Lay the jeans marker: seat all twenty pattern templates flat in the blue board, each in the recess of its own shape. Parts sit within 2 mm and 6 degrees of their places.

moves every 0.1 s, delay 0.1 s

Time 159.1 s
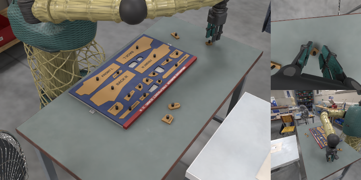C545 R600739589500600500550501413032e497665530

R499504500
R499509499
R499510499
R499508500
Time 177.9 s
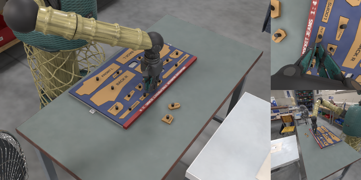C545 R516740497500600500423500564010e410633469

R500505501
R500505501
hold
hold
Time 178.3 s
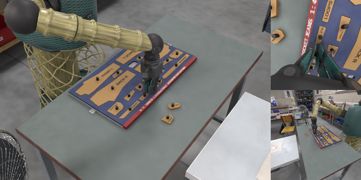C545 R516742497500600500423500564010e410633469

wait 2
R500501501500500500510
R500501501500500500509
hold
R500500500
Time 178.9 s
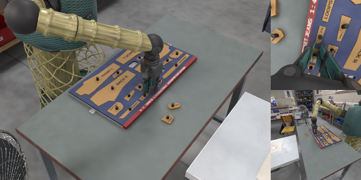C545 R516742497500600500423500564020e410633469

R500498500
R500494500
R500487500
R500481500e494494501
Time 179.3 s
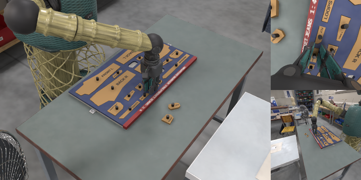C545 R516741497500600500423500564020e410633469

R501482499500497500512e495497500
R503491496500493500500e498501499
R505498493500486500500e500506497
R507500489500478500500e501510495
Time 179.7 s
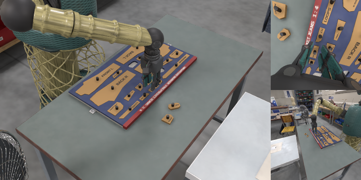C545 R516734496500600500420500560032e408632469

R508500485500470500500e502513494
R511499481500464500500e502516493
R512500479500461500500e503515494
R512500478499459500500e503515494
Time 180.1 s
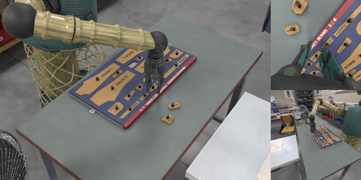C545 R520734489500600500402500521032e408637466

R511500479499459500500e504516494
R512500479500459500500e504515495
R512500479500459500500e505514496
R512500479499459500500e505514496
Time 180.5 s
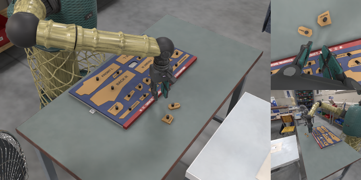C545 R525734480500600500408500461032e410644464

R512499479499459499500e506512497
R512500479500460500500e505513497
R512500479500460500500e507512498
R512500479500459500500e508511499
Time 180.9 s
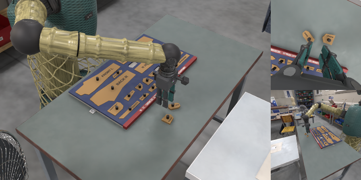C545 R530734470500600500447500415032e413650463

R511501481499462500500e508511499
R510505483499467499500e507512498
R508509487500474499500e506511498
R505511490500482500500e505509499
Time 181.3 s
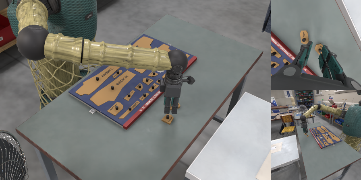C545 R534735462500600500501500400032e416655462

R502509495499489500500
hold
hold
hold
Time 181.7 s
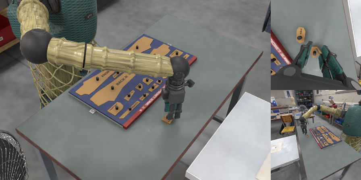C545 R536739459500600500520500402032e418658462

R501500500
R501502500
R500507500
R499510500
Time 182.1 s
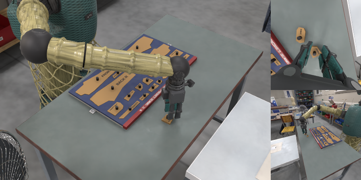C545 R536739459500600500519500402032e418658462

R499509500
R500507501
R500504501
R500502501
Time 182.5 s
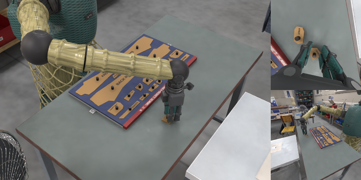C545 R536743459500600500519500402032e418659461

hold
R500500500500500500468
hold
hold
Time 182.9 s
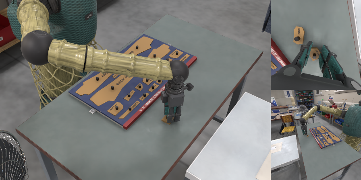C545 R536744459500600500519500402031e418659461

hold
hold
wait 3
R501495501
R500490501
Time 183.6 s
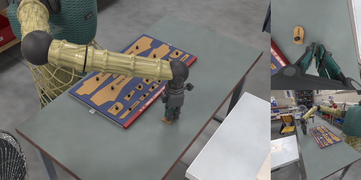C545 R536744459500600500519500402011e418659461

R500483501e497497500
R500479502500501500500
R499480506500505500500
R499482515500509500500
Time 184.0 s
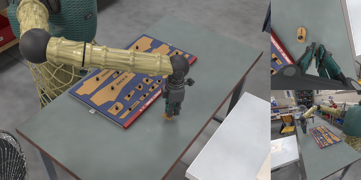C545 R536737459500600500518500402011e418657462

R497487526500516500500
R496491535500523500500e499488503
R495496544500530500500e501488504
R495498551501534500500e502485506
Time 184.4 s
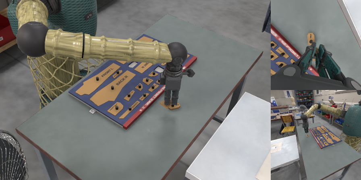C545 R534732471501600499489499401011e416651463

R494499554501536501500e506484508
R495499554501536501500
R495500554501536500500
R494500555501536500500e511479513
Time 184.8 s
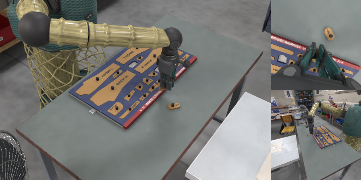C545 R532732494500600500440500420011e419644466

R493500554500536500500e513482513
R495500553500536500500e515481515
R495502547501532500500e515482515
R496504539501527500500e514486514
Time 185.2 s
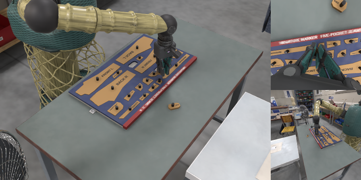C545 R530732518500600499407500462011e424635473

R497509528501520500500
R498513519501513500500
R500512510501506500500
R500510503500502500500
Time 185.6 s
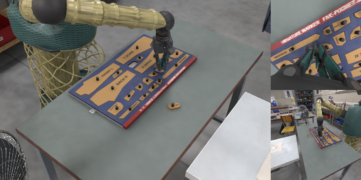C545 R529736529500600500401500488011e430631478

R500505500
hold
hold
R500501500
R499503500
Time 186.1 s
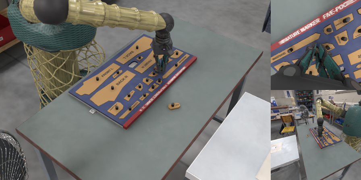C545 R529738529500600500401500488011e431631478

R499503501
R500502501
hold
R500502500
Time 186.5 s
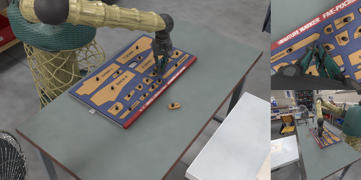C545 R528739529500600500401500488011e432631478

R500504500
R500505500e501505497
R500505501
R500504501
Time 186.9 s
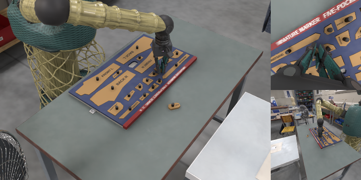C545 R528741529500600500401500488011e432632478

hold
hold
R500501500500500500510
R500501500500500500509
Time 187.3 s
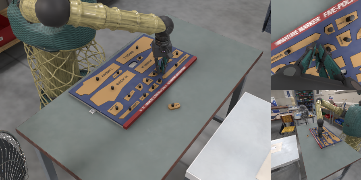C545 R528741529500600500401500488011e432633477

hold
hold
R500498500
R500494500
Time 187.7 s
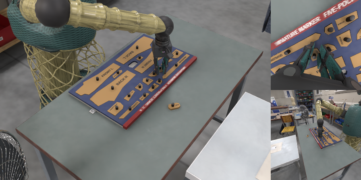C545 R528742529500600500401500488020e432633477

R500488501
R500481501
R501483496500500500512e493496499
R502491490e494502496
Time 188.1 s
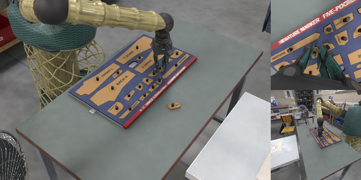C545 R528737529500600500401500488020e431630478

R504498480e493505494
R506500471e492507493
R507500461e490509491
R509500453e490511489
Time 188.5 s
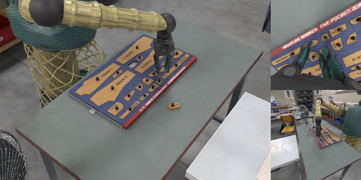C545 R530734521500600500401500488032e428632476

R510500448e490512489
R510500448e492512491
R510499448e494512492
R510499448e496511493
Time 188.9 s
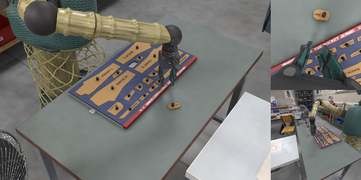C545 R534735499500600501401500488032e424637471

R509502451e499511495
R508504457e501511496
R507507466e502511496
R505511477
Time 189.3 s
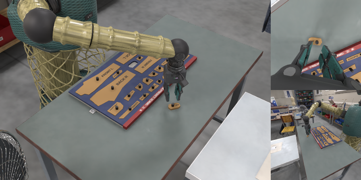C545 R538735477500600501401500488032e423643469

R503510487
R501505496
hold
R500499501
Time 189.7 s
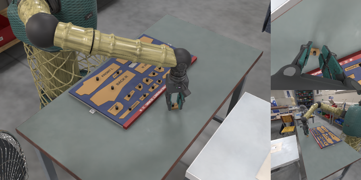C545 R539739470500600500401500488032e424646468

hold
R500503500
R500507501
R500509501
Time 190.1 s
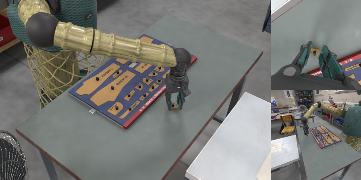C545 R539739470500600500401500488032e424646468

R500509500
R500507500
R500504501
R500501501
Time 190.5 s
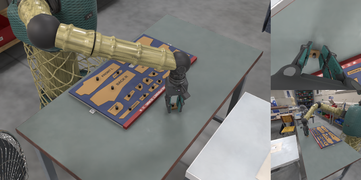C545 R539743470500600500401500488032e425647468

hold
R500500500500500500468
hold
hold
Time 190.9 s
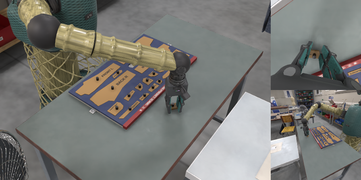C545 R539744471500600500401500488027e425647468

hold
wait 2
R500495501
R500490501e498498500
R500483500e496496500
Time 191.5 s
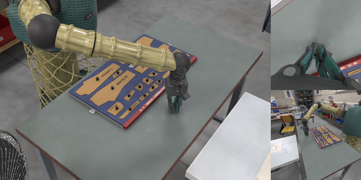C545 R539743471500600500401500488011e425647468

R500479501e496493501
R496480507500499500500
R491484515500496500500
R485487524500493500500
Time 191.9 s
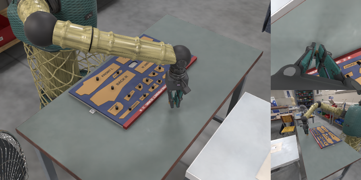C545 R538736472500600500401500488011e423644468

R480491533500491501500e485491499
R474495543500489501500e483493498
R470499549501488501500e482492498
R469499551501487500500e484491499
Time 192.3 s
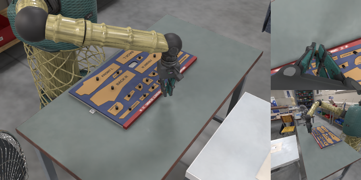C545 R530732485500600499403500475011e416639468

R468499552501486500500e485493499
R469500552501486501500e489494500
R469501552500487501500e493493502
R468501552500487501500e495493502
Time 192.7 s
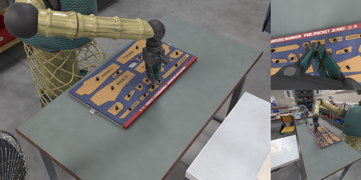C545 R516731508501600500410501456011e409636467

R468500551501487501500e497493503
R472501545501488501500e500494503
R477505539501490501500e504497502
R484510529501492501500
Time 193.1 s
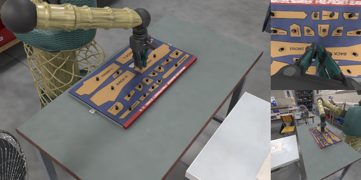C545 R503732529500600499420500440011e408632469

R489513519501495500500
R494513509
R498510503
R500506501
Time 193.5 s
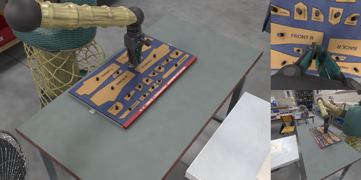C545 R498736538501600500425500434011e411632469

hold
hold
R500499500500499500500
hold
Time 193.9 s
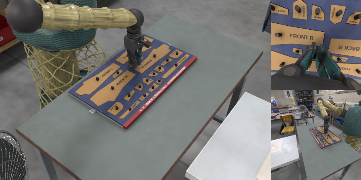C545 R498738538500600500425500434011e411633469

hold
R500501500
R500503500
R500503500
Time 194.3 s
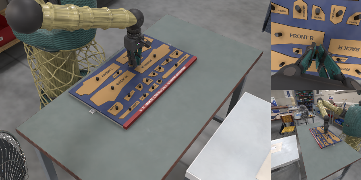C545 R498738538500600500426500433011e411633469

R500502501
R500502501
R500502500
R500503500
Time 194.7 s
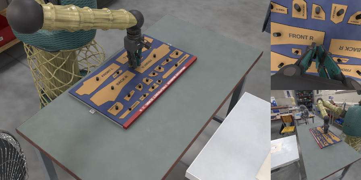C545 R498740538500600500426500433011e412633469

R500504500e501505498
R500505501
R500505501
hold
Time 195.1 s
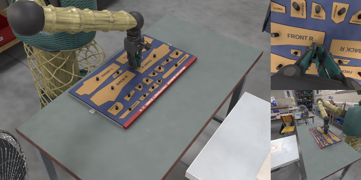C545 R498742538500600500426500433011e412635469

hold
R500501500500500500510
R500501500500500500509
hold
